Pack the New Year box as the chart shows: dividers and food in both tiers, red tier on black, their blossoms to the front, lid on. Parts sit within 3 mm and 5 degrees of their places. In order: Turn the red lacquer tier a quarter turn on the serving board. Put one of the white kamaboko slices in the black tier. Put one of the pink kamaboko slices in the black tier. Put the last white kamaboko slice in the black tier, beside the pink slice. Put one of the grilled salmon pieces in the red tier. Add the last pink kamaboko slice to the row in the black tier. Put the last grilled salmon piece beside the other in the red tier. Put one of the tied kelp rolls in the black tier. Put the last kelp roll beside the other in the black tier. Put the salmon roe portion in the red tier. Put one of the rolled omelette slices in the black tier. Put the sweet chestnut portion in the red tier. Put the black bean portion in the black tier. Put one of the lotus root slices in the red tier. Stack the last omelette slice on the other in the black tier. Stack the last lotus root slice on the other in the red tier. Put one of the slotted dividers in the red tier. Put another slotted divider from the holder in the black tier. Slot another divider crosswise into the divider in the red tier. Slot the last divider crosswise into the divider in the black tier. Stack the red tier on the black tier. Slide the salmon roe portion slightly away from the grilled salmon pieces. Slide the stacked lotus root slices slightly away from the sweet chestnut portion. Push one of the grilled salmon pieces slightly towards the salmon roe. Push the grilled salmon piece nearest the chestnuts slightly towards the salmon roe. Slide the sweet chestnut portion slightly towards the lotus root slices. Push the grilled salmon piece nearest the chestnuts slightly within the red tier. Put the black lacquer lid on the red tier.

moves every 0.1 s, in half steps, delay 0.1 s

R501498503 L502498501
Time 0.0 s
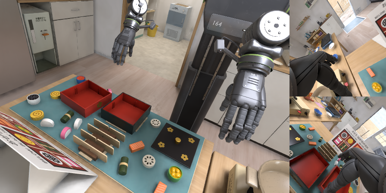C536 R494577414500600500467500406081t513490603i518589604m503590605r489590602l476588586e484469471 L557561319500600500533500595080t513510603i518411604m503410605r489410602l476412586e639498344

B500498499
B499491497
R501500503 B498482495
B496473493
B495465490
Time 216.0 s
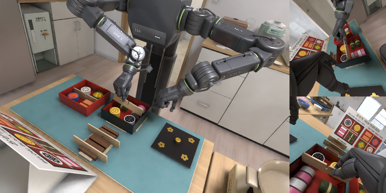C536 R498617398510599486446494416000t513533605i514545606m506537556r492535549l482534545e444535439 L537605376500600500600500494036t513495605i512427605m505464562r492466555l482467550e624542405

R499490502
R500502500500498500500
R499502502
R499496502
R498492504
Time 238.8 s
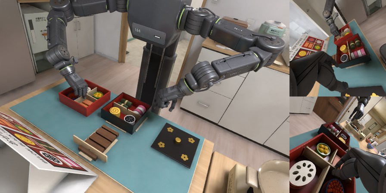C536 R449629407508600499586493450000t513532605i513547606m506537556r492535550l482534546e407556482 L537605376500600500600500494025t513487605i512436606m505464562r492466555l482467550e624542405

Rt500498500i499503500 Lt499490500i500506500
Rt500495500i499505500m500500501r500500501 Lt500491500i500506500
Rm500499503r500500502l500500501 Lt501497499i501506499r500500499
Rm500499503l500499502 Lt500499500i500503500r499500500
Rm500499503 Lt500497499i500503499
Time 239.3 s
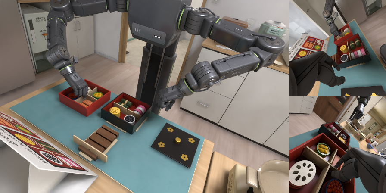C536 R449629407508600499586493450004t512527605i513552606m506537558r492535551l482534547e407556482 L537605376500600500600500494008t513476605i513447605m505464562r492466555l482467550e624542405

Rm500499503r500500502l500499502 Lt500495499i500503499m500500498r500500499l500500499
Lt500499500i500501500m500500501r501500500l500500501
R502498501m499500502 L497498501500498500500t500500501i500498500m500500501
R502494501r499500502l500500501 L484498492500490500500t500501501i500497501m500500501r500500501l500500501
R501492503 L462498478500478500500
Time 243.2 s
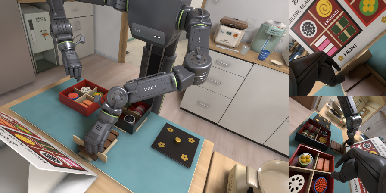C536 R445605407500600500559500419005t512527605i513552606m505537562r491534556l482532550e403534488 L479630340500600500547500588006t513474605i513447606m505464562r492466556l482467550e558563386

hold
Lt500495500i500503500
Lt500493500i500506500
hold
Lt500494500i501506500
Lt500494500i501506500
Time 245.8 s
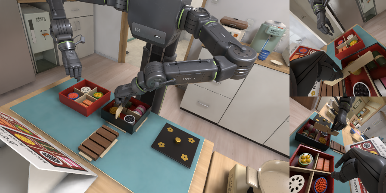C536 R445605407500600500559500419005t512527605i513552606m505537562r491534556l482532550e403534488 L498612385497600505596504471000t513466605i513453606m505462556r492466550l482466545e592552386

L513508531
hold
hold
hold
hold
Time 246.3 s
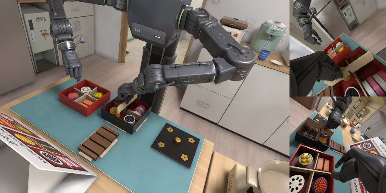C536 R445605407500600500559500419005t512527605i513552606m505537562r491534556l482532550e403534488 L500614390497600506590505457000t513466605i513453606m505462556r492466550l482466545e592552386

L503510499508498497500
L503520499514496494500
L503526499
L500522500508498497500
L499514497
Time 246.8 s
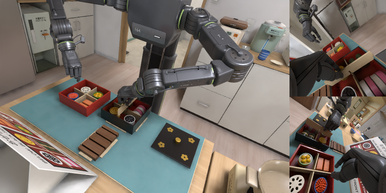C536 R445605407500600500559500419005t512527605i513552606m505537562r491534556l482532550e403534488 L501618390500599513591505459000t513466605i513453606m505462556r492466550l482466545e591555386

hold
L501504498497500501500
L502502501495500502500
L501502503494500504500
L503502504494500504500
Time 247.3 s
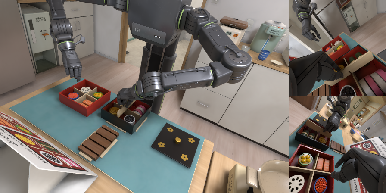C536 R445605407500600500559500419005t512527605i513552606m505537562r491534556l482532550e403534488 L500619389499599512591506459000t513466605i513453606m505462556r492466550l482466545e591555387

hold
hold
hold
L500498504497500501500
L500500504495498502500
L500502504
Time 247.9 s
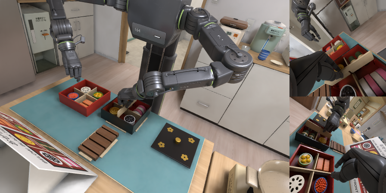C536 R445605407500600500559500419005t512527605i513552606m505537562r491534556l482532550e403534488 L501619390498600509591506459000t513466605i513453606m505462556r492466550l482466545e591555387

L501506503
L501510503
L502510501
L502508501
hold
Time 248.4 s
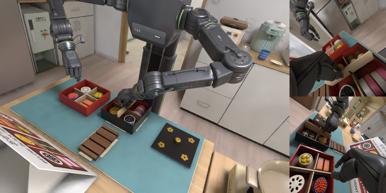C536 R445605407500600500559500419005t512527605i513552606m505537562r491534556l482532550e403534488 L501621390497600508591506460000t513466605i513453606m505462556r492466550l482466545e592556387

hold
hold
L499504502
L499510502501500498500
L499518502
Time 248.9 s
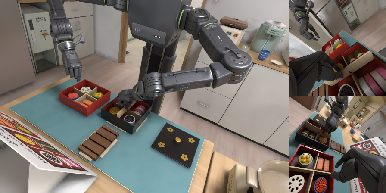C536 R445605407500600500559500419005t512527605i513552606m505537562r491534556l482532550e403534488 L500622390497600508591506460000t513466605i513453606m505462556r492466550l482466545e591556387

L502522501
L502526501
L502526501
L501522503
L501514503
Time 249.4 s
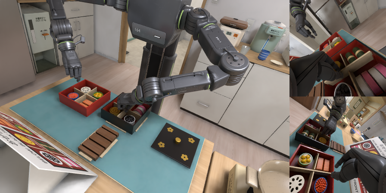C536 R445605407500600500559500419005t512527605i513552606m505537562r491534556l482532550e403534488 L501627390498600508591505460000t513466605i513453606m505462556r492466550l482466545e590559387

hold
L500502500
hold
hold
hold
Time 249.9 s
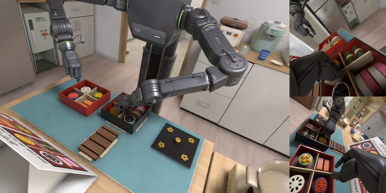C536 R445605407500600500559500419005t512527605i513552606m505537562r491534556l482532550e403534488 L500628390498600508591505460000t513466605i513453606m505462556r492466550l482466545e590560387

R490508511500488500500t500498500i500501500 L501498503t501496499i500504499
R477522522500474500500 Lt499500500i500501500
R454552542500452500500 L501494503t500501500i500499500
R439576559500436500500 L501492503t500502500i500499500
R439580559500436500500 L502486501t501502500i500498500
R451566547498448499500 L499482502t500503500i499497500
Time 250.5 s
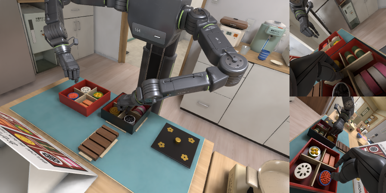C536 R437614413500600501578500438008t512525605i513553606m505537563r491534556l482532550e401544493 L501627390498600508591505460000t512468605i513452606m505462556r492466550l482466545e590559387

R472540528498468499500 L487474509t500507499i499494499m500500502r500500502l500500501
L468464519497502501500t500505499i500497499m500499503r500501504l500501502e475480487
L433454540494506499500m500501505l500502503
L401448557492508498500r500500503
L379462571490508497500m500501503r500500502l500500501
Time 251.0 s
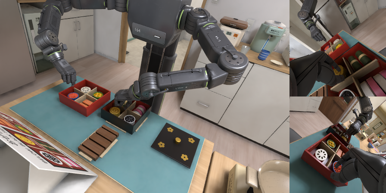C536 R433621418501600500588499453008t512525605i513553606m505537563r491534556l482532550e402548494 L494621393498600506591504458005t513473605i513448605m506463560r492467554l482468548e583556385

L377484574489508499500l500500501e369494488
L397508562491506500500m500500501
L426518548493506501500m500500501l500500501
L460516527
hold
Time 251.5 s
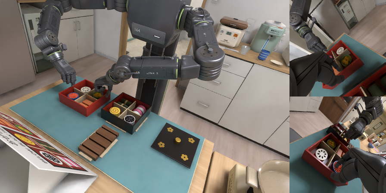C536 R432621418500600500588500453008t512525605i513553606m505537563r491534556l482532550e402547494 L473620405500600500588500453005t513473604i513448605m506463562r492467555l482468549e562556384

hold
hold
L502500501
hold
R502504501 L502506501t500502500i499498500
R504514502501500503500 L504514502
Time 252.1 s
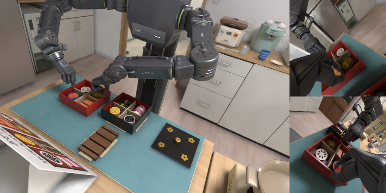C536 R432621418500600500588500453008t512525605i513553606m505537563r491534556l482532550e402548494 L471621406500600500588500453005t513474604i513448605m506463562r492467555l482468549e562556384

R504524502 L504526502
R504532502 L503532499
R502530501 L503532499
R502524501 L502524501
R502514501500500500500 L502514501
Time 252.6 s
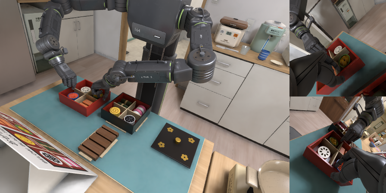C536 R432626418500600500588501453008t512525605i513553606m505537563r491534556l482532550e402550493 L471626406500600500588500453008t512475604i513446605m506463562r492467555l482468549e561560385

hold
hold
hold
Rt500505500i500495500 Lt500497500i500503500
Rt500507500i501493500 Lt500495500i501505500
Ri501493500 Lt500495500
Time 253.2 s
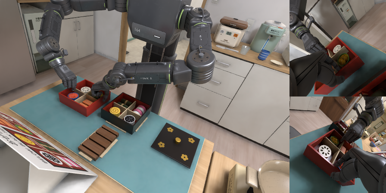C536 R432627418500600500588501453003t512528605i513550606m505537563r491534556l482532550e403551492 L471627406500600500588500453005t513473605i513448605m506463562r492467555l482468549e561560385

Rt500506499i501492499 Lt500495500i501505500
Rt500506500 Lt500495500i500505500
Rt500503499i500496499 Lt500495500i500505500
Rt501507498i502492497m500500499r500500499 Lt500495500
Rt501512495i502487495m500500497r500500497l501501498 Lt500497499i501504499
